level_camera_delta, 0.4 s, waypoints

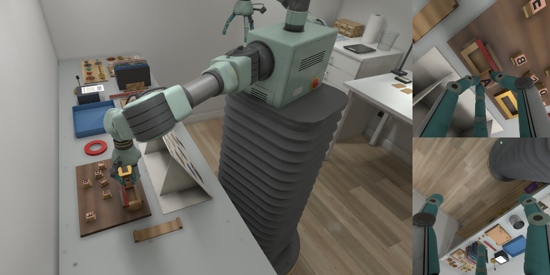R 180 377 1316, 0 100 0, -74 0 -67, 142, tips 0 -82 147, 71 41 147, -71 41 147. L -238 703 662, 4 100 -6, -94 1 -35, 14, tips 0 27 147, 7 -6 148, -5 -6 147. Base. Camera 1591, 2 61 79, 100 -4 0

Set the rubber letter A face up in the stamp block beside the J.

R500500500500500500500 L500514499499498500486t500488496i495507496m504506497 B500500500
